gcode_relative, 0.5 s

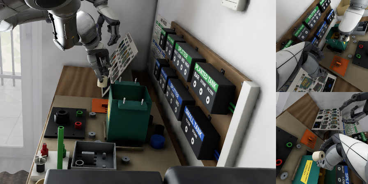R 564 61 222, 33 -20 -92, 30 95 -10, 30, tips 15 26 134, 26 72 135, 7 72 135, -11 46 60. L 572 271 316, -7 5 -100, -82 57 9, 42, tips 14 -21 134, 26 -79 135, 7 -80 136, -11 -43 71. Base. Camera 516 -941 623, 18 90 -40, 98 -13 14

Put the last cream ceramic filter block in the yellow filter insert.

T1 G91 G1 X26.4 Y-29.5 Z22.7 A-0.3 B-0.2 C-33.0 S15.1
T2 G91 G1 X0.3 Y-0.1 Z-0.1 A0.0 B0.0 C0.0 S41.6
